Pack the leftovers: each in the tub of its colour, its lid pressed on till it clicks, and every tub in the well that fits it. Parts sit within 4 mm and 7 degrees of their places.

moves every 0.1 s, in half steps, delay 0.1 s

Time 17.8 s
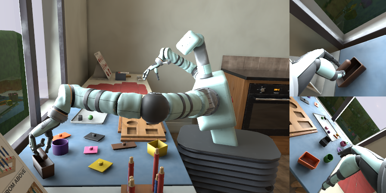C515 R520572619500600500403500477081t513490603i518589604m503590605e607560643 L424597407500600500574500567006t513474604i513447605m505463557e514552398

L501514507
L503518506
L501516501
L503506500
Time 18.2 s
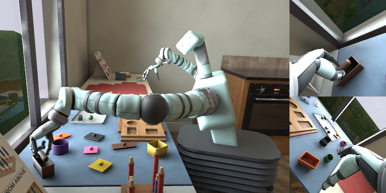C515 R520572619500600500403500477081t513490603i518589604m503590605e607560643 L425600408500600500574500567006t513474604i513447605m505463557e514553399

Lt501498500i500503500
Lt500499500i500501500
L501496499t500501500i500499500
Lt500501500
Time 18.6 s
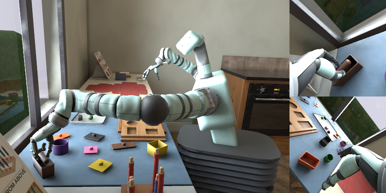C515 R521572619500600500403500477081t513490603i518589604m503590605e607560643 L425601408500600500574500567007t513474604i513447606m505463557e514554398

Lt500502500i500498500
Li500498500
hold
Lt500502500m500500502
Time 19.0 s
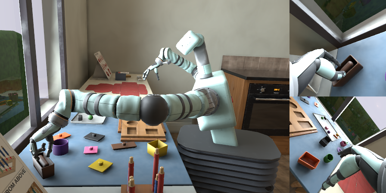C515 R520572619500600500403500477081t513490603i518589604m503590605e607560643 L424601408500600500574500567010t513476604i513445605m505463557e514554399

L503494500i500499500m500501503
L503482500t500502500m500501503
L503468500m500500502
L503462500m500500502
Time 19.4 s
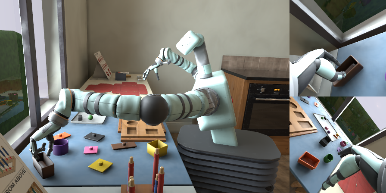C515 R520572619500600500403500477081t513490603i518589604m503590605e607560643 L425600408500600500574500567011t513478604i513443605m505464560e514553399

L503466500e492490506
L500480500e493492507
Lm500499501
hold
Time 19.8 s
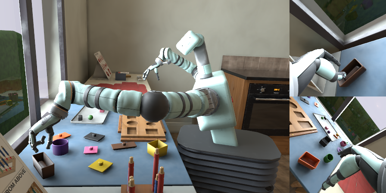C515 R521572619500600500403500477081t513490603i518589604m503590605e607560643 L424594408500600500574500567012t513478604i513443605m505464562e514551399

hold
L503496500
Ri499500500m500494500
Ri498500500m500472495
Ri496500500m501453477
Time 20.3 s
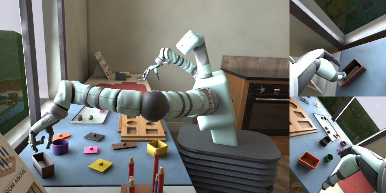C515 R520572619500600500403500477081t513490603i518589604m503588605e607560643 L424594408500600500574500567013t513478604i513443605m505463562e514551399

Ri496500500m502456463
Rm503475466
hold
Rm500498493
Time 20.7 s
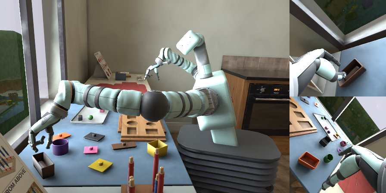C515 R520572619500600500403500477061t513490603i513588604m505538572e607560643 L424594408500600500574500567013t513478604i513443605m505463562e514551399

Rm500500495
R500498497t500502501i500497501 L504496501500502500500
R489502483500498500500t500508501i500491501 L506492508500512500500
R475506466500496500500t500512501i500488501 L508486517500526500500
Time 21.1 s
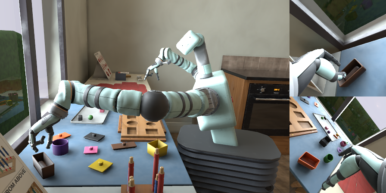C515 R520572619500600500403500477060t513490603i513587605m505537563e607559643 L425594408500600500574500567013t513478604i513443605m505463562e514551399

R462512451500496500500t500512501i500490500e458474500 L513482527500538500500
R449516438499494501500 L517478531500548500500
R435520424499492501500t500506499i500494499e390552503 L521474538500556500500
R422522411500490503500t500503498i500491499 L525472545501562499500
